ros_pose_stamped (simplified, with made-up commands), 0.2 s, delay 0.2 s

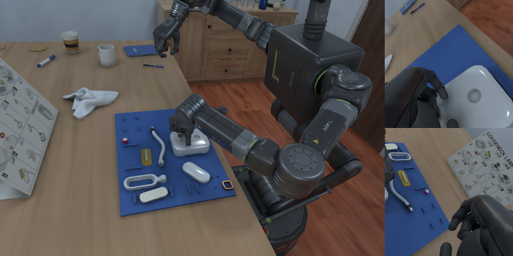R 498 -180 249, -1 1 -100, 85 53 0, 10, tips 18 29 106, 18 64 108, 6 44 74, -10 40 66, -22 39 59. L 477 49 43, -1 0 -100, 1 100 0, 19, tips 17 -23 107, 18 -70 109, 6 -44 65, -10 -41 58, -22 -40 52. Base. Camera 679 696 626, -26 -74 -62, -96 27 8
right_pose: {position: {x: 0.4982, y: -0.1797, z: 0.2489}, orientation: {x: -0.487, y: -0.873, z: -0.001, w: 0.005}}
right_gripper: {position: 0.0104}
right_thumb: {thumb_x: 0.0179, thumb_y: 0.0286, thumb_z: 0.1062}
right_index: {index_x: 0.0177, index_y: 0.0645, index_z: 0.1082}
right_middle: {middle_x: 0.0065, middle_y: 0.0437, middle_z: 0.0742}
right_ring: {ring_x: -0.0101, ring_y: 0.0401, ring_z: 0.0660}
right_little: {little_x: -0.0217, little_y: 0.0393, little_z: 0.0591}
left_pose: {position: {x: 0.4768, y: 0.0491, z: 0.0433}, orientation: {x: -0.004, y: -1.000, z: -0.001, w: 0.007}}
left_gripper: {position: 0.0193}
left_thumb: {thumb_x: 0.0168, thumb_y: -0.0228, thumb_z: 0.1071}
left_index: {index_x: 0.0176, index_y: -0.0699, index_z: 0.1086}
left_middle: {middle_x: 0.0063, middle_y: -0.0444, middle_z: 0.0651}
left_ring: {ring_x: -0.0100, ring_y: -0.0409, ring_z: 0.0576}
left_little: {little_x: -0.0217, little_y: -0.0403, little_z: 0.0522}
base: {forward: 0.0000, left: 0.0000, turn_left: 0.000}

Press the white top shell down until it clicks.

right_pose: {position: {x: 0.4984, y: -0.1798, z: 0.2489}, orientation: {x: -0.487, y: -0.873, z: -0.002, w: 0.005}}
right_thumb: {thumb_x: 0.0179, thumb_y: 0.0287, thumb_z: 0.1061}
right_index: {index_x: 0.0184, index_y: 0.0645, index_z: 0.1083}
right_middle: {middle_x: 0.0065, middle_y: 0.0439, middle_z: 0.0737}
right_ring: {ring_x: -0.0101, ring_y: 0.0402, ring_z: 0.0662}
right_little: {little_x: -0.0215, little_y: 0.0397, little_z: 0.0584}
left_pose: {position: {x: 0.4627, y: 0.0496, z: 0.0325}, orientation: {x: -0.004, y: -1.000, z: 0.001, w: -0.002}}
left_gripper: {position: 0.0208}
left_thumb: {thumb_x: 0.0168, thumb_y: -0.0218, thumb_z: 0.1061}
left_index: {index_x: 0.0173, index_y: -0.0720, index_z: 0.1078}
left_middle: {middle_x: 0.0063, middle_y: -0.0430, middle_z: 0.0741}
left_ring: {ring_x: -0.0100, ring_y: -0.0401, ring_z: 0.0649}
left_little: {little_x: -0.0209, little_y: -0.0391, little_z: 0.0574}
base: {forward: 0.0000, left: -0.0001, turn_left: 0.000}
